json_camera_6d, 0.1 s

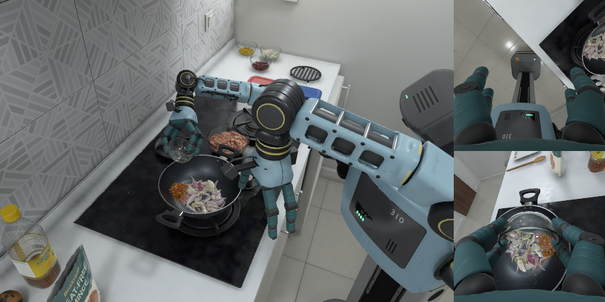R -139 -3 1076, -4 97 -25, -92 6 38, 61, tips 19 -39 131, 19 38 131, -19 44 131, -19 -43 131. L 74 101 684, -2 77 64, -39 -59 71, 112, tips 19 66 131, 19 -66 131, -19 -66 131, -19 66 131. Camera 1790, 3 -77 -64
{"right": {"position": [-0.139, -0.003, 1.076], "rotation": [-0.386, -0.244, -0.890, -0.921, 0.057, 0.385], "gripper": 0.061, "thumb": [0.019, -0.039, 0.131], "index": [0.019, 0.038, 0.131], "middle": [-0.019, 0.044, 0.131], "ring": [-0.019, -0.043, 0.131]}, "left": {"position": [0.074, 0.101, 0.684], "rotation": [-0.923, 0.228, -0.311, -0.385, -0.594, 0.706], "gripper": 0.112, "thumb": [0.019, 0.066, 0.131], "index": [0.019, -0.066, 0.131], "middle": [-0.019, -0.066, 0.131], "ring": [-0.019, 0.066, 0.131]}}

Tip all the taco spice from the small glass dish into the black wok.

{"right": {"position": [-0.121, -0.013, 1.083], "rotation": [-0.402, -0.060, -0.914, -0.915, -0.012, 0.403], "gripper": 0.046, "thumb": [0.019, -0.026, 0.129], "index": [0.019, 0.016, 0.127], "middle": [-0.019, 0.019, 0.128], "ring": [-0.019, -0.019, 0.128]}, "left": {"position": [0.074, 0.101, 0.684], "rotation": [-0.923, 0.227, -0.312, -0.385, -0.596, 0.705], "gripper": 0.112, "thumb": [0.019, 0.066, 0.131], "index": [0.019, -0.066, 0.131], "middle": [-0.019, -0.066, 0.131], "ring": [-0.019, 0.066, 0.131]}}
